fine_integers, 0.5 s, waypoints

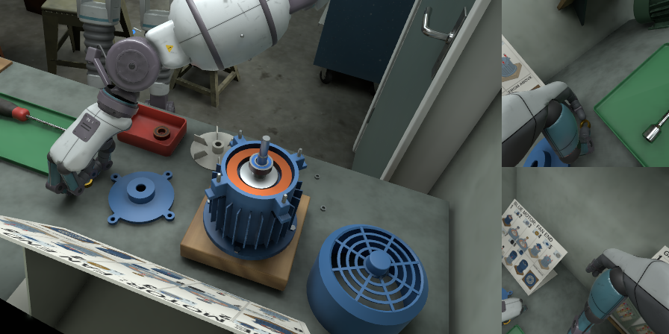R 682 -70 364, 0 0 -100, 100 0 0, 119, tips 21 -14 152, 30 130 154, 6 130 155. L 619 79 4, -4 -6 -100, -85 53 0, 7, tips 24 -37 133, 26 -75 135, 9 -54 83. Base. Camera 1102 328 621, -68 6 -73, -4 99 12
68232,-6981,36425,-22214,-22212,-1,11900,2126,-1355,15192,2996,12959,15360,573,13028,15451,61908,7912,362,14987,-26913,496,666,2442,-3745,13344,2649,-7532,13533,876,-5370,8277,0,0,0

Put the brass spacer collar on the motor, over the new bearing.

68249,-6984,36432,-22216,-22214,-5,11900,2125,-1353,15192,2996,12954,15362,572,13023,15453,61963,7997,1961,14853,-26946,499,0,2505,-4125,13148,2740,-7195,13340,877,-5579,7850,12,-47,4
